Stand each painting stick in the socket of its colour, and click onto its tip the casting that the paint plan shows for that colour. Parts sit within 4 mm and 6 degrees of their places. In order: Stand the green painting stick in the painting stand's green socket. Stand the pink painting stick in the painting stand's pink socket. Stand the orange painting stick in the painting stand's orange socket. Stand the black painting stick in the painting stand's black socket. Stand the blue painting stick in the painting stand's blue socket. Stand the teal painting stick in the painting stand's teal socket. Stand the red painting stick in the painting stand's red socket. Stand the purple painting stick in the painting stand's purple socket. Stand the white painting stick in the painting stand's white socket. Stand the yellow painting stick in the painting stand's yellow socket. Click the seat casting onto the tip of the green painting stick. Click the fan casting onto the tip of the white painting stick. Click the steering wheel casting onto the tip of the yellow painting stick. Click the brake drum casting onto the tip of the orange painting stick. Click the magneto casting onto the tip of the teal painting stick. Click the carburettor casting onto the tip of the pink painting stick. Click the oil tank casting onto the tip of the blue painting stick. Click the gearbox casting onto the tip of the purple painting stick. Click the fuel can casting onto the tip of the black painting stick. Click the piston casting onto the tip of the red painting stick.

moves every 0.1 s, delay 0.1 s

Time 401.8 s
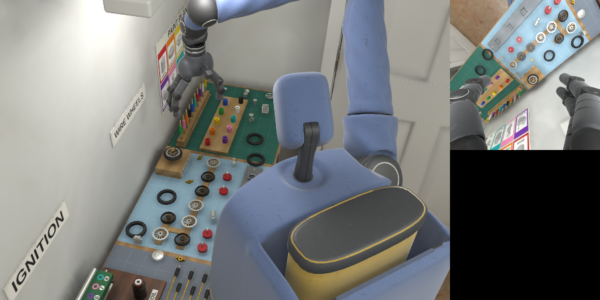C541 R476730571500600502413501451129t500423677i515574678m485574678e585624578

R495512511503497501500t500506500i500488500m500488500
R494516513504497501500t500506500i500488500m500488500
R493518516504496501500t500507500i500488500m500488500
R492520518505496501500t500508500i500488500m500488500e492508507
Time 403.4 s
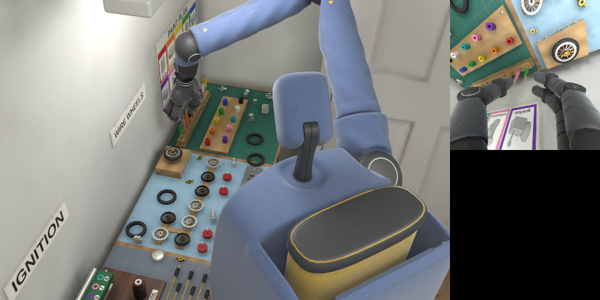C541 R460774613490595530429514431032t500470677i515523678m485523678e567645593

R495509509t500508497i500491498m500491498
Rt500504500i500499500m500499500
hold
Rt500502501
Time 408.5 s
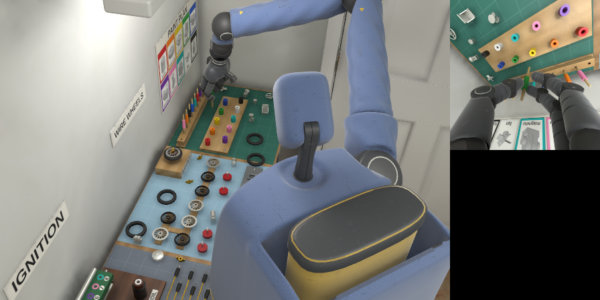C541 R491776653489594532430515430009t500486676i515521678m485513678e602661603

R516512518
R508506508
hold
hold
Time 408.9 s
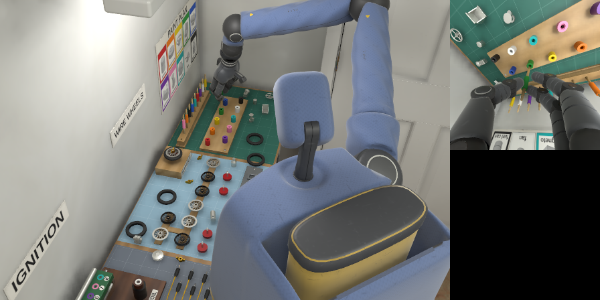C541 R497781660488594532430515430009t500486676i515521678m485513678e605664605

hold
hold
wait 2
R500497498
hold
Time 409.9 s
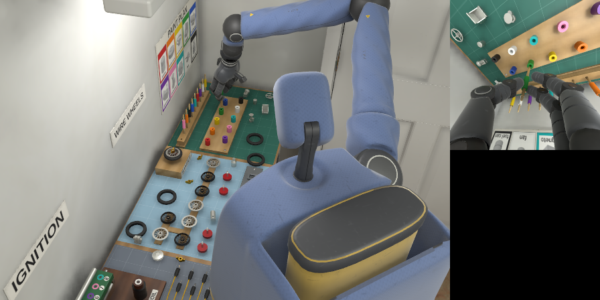C541 R497781660489594532430516430009t500486676i515521678m485513678e605664605

R498502499501500501500
R498503500
hold
R499501499
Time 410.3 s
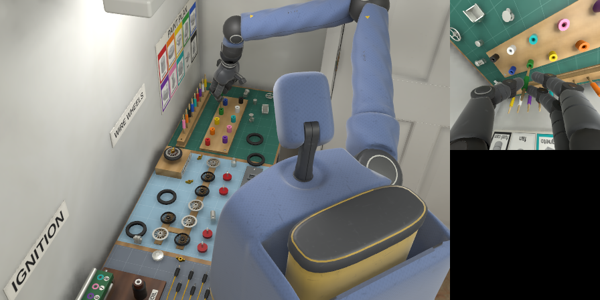C541 R496782660488594533430515430009t500486676i515521678m485513678e605665605

R499502498
R500503498
R500503499
R500502499
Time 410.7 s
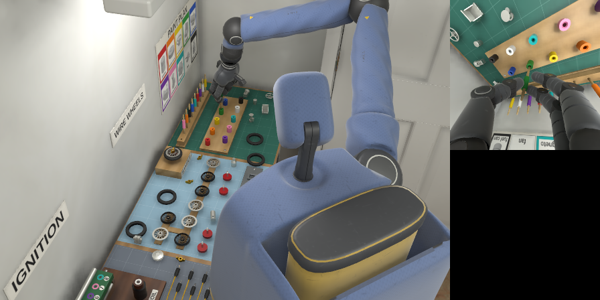C541 R496784660488594533430515430009t500486676i515521678m485513678e605666606

hold
hold
hold
R499504499
R499509499
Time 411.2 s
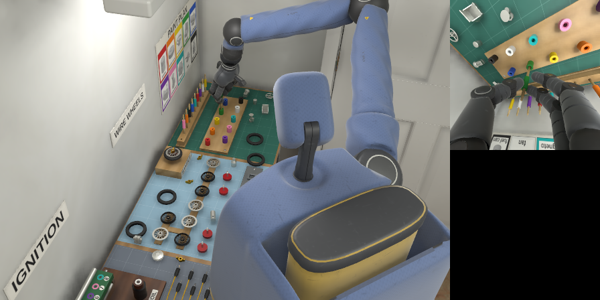C541 R496784660488594533430515430009t500486676i515521678m485513678e605667606

R500511499
R500509499e502515506
hold
hold
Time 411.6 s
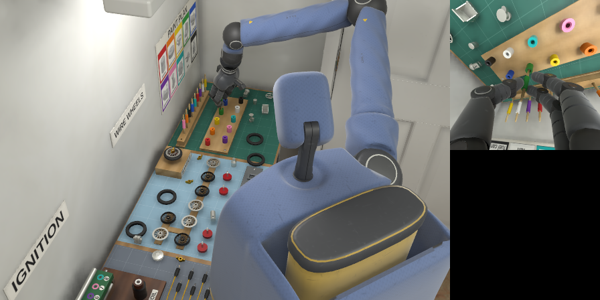C541 R496789660488594533430515430009t500486676i515521678m485513678e605671608

R499498498
hold
Rt500500501m500500501
Rt500500501m500500501
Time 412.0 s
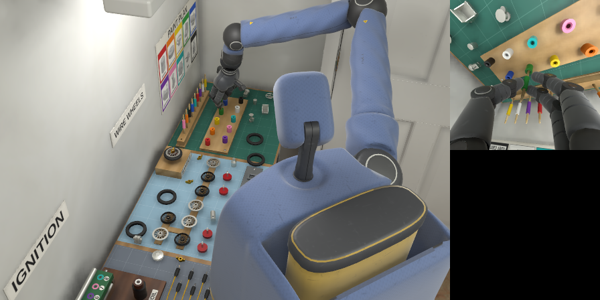C541 R496789660488594533430515430009t500486676i515521678m485513678e605671608

Rt500499500i500501500m500501500
Rt500498499i500503500m500501499
Rt500497499i500504500m500503499
Rt500496500i500505500m500504500
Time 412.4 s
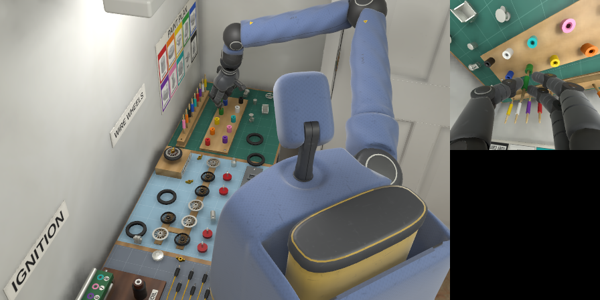C541 R496789660488594533430515430012t500484676i515523678m485514678e605671608

Rt500495500i500501500m500506500
Rt500495500i500498500m500505500
R499496499t500496500i500495500
R499485499i500496500m500502500
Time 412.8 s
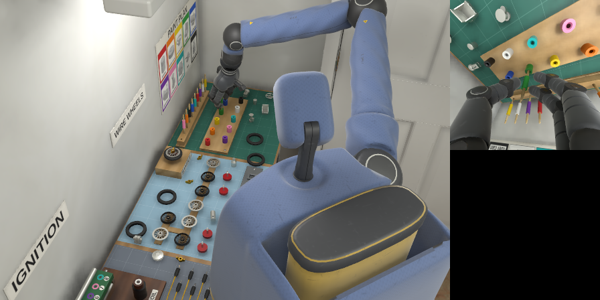C541 R496789660488594533430515430022t500478676i515524678m485520678e605671607

R499472498i500498500
R496461494e501483493
R490458489e495480492
R478471477e484485495
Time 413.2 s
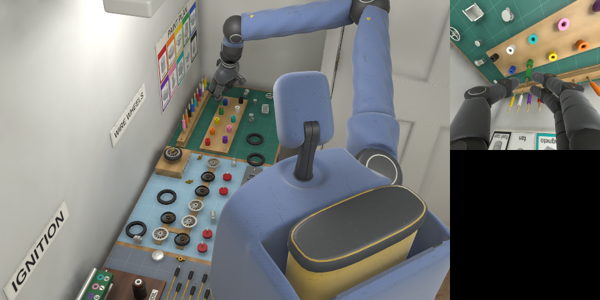C541 R495777659487594533430515430022t500477676i515522678m485521678e606663604

R468489467e473492499
R462500462e466495501
R462502461e464497501
R463502460e464498500
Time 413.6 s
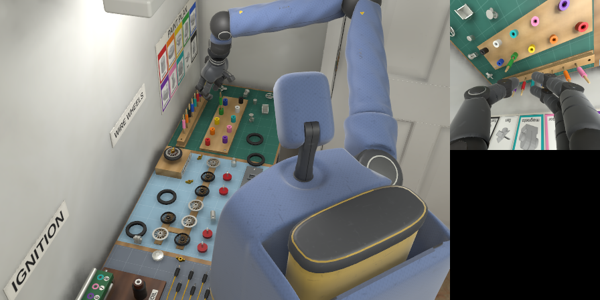C541 R481773645488594533430516430022t500477676i515522678m485521678e592659603

R463502461499500500500e463499499
R462503461e461500498
R465508463e462503499
R477522475e471513504
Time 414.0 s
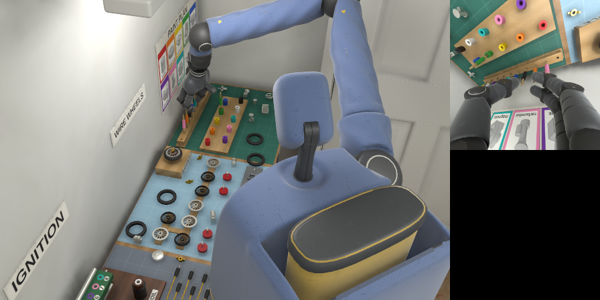C541 R466775629488594532430515430022t500477676i515522678m485521678e575658602

R489534488e483520508
R497535497
R500527499
R501514498
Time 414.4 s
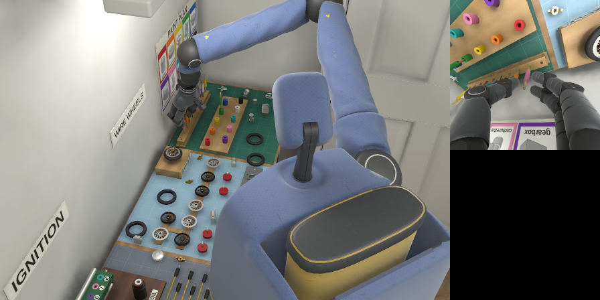C541 R461788624488594532430515430022t500477676i515522678m485521678e570666605

R500504498
hold
hold
Rt500509500m500491500
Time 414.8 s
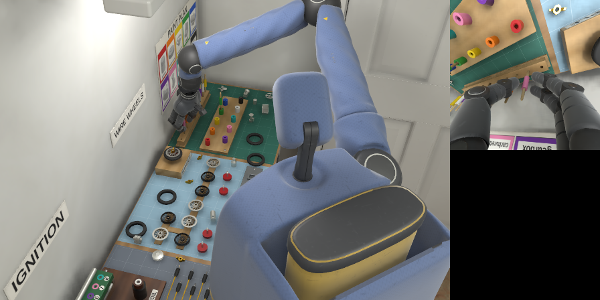C541 R461791624488594532430515430022t500477676i515522678m485521678e570667605

hold
hold
hold
hold
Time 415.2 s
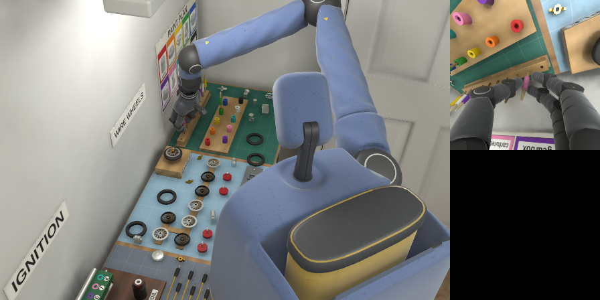C541 R461791624488594532430515430010t500485676i515522678m485514678e570667605

Rt500502501m500496499
Rm500495499
Rt500503501m500494499
Rm500494498
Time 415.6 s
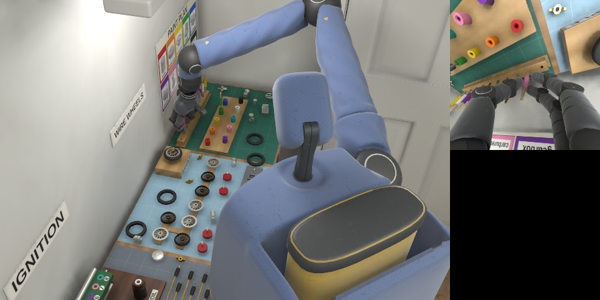C541 R461791624488594532430515430009t500486678i515522678m485513679e570667605

Rt500503498
hold
hold
R499487498
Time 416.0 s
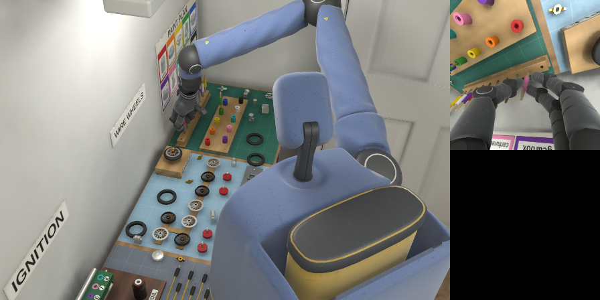C541 R461791624488594532430515430009t500486677i515522678m485512678e570667605

R501476499
R508471500
R519474501500500499500e521487496
R534482505e534490498
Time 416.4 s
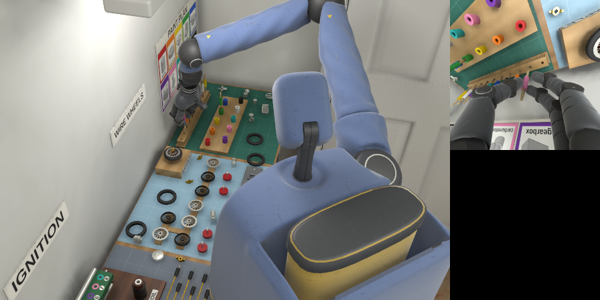C541 R464782624488594532430515430009t500486677i515522678m485512678e576661603

R546491507e547498501
R553496508e554503502
R554496508e555504500
R552495507e554505498
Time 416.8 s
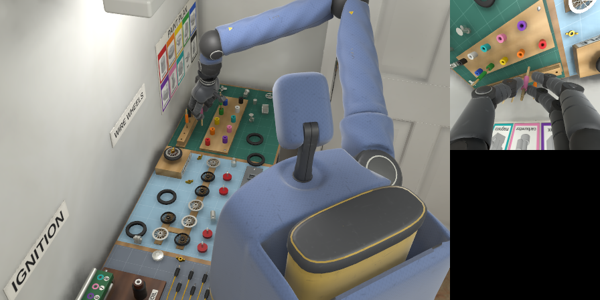C541 R487778629488594532430515430009t500486677i515522678m485512678e598660603

R549498506e550506496
R537504505e537508498
R523509503e523510501
R510508501
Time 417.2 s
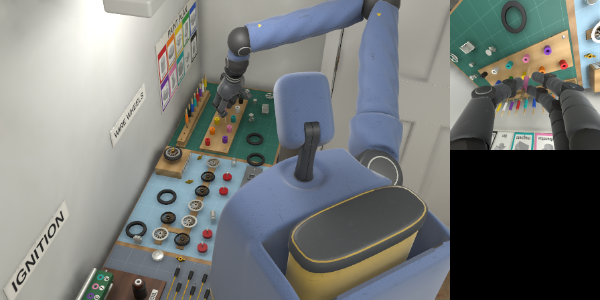C541 R502779631488594532430515430009t500486677i515522678m485512678e615663602

hold
hold
R500498498
hold
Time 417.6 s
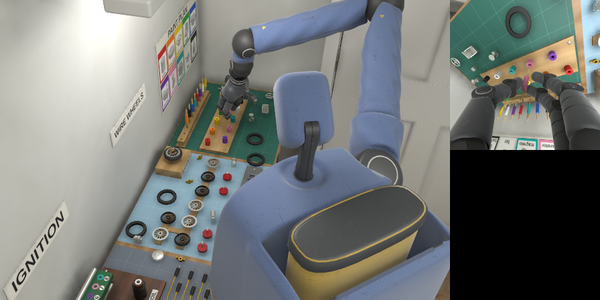C541 R504781632488594532430515430009t500486677i515522678m485512678e615663602

hold
R500502499
R500504499499500501500
R500504499
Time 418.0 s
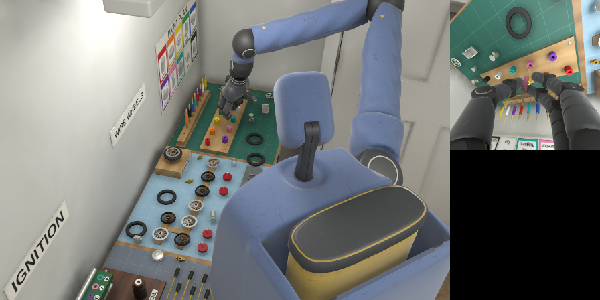C541 R504782632488594532430515430009t500486677i515522678m485512678e616664603

R500503499
R500504498
R499504498
hold
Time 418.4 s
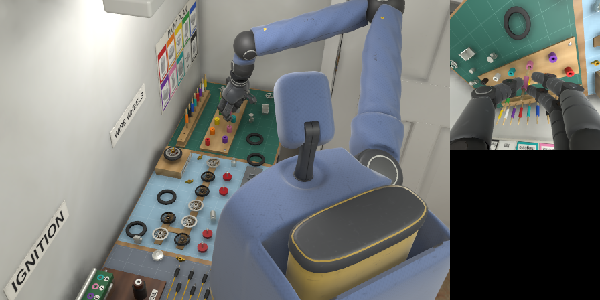C541 R505784632488594531430514430009t500486677i515522678m485512678e616666604

hold
hold
R500503498
R500508498
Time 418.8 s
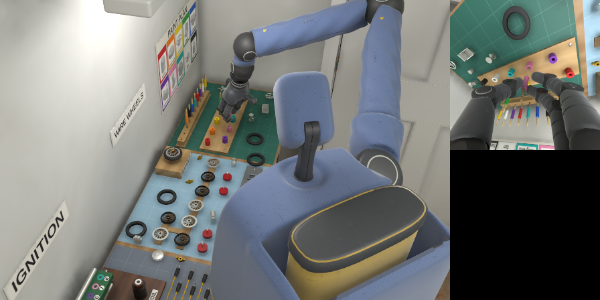C541 R504786631488594531430514430009t500486677i515522678m485512678e616666604

R500510499
R500508499
R500504499
hold
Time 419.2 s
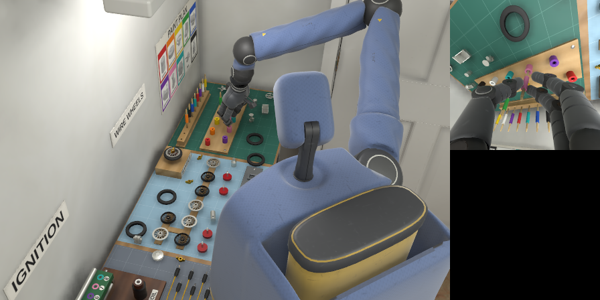C541 R505789632488594531430514430009t500486677i515522678m485512678e615669605

hold
R499499498t500500499m500501500
Rt500500499m500501500
Rt500499500i500501500
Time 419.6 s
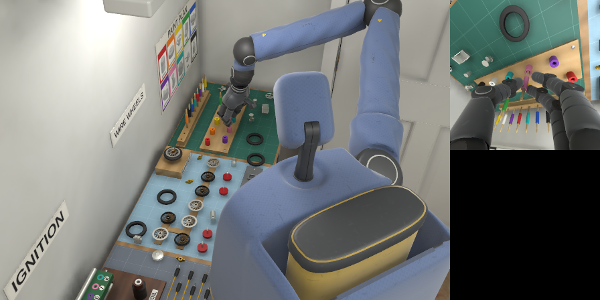C541 R504789632488594531430514430010t500485677i515522678m485513679e615669605

Rt500498500i500503500m500501500
Rt500497501i500504500m500503500
Rt500496500i500505500m500504500
Rt500493500m500508500
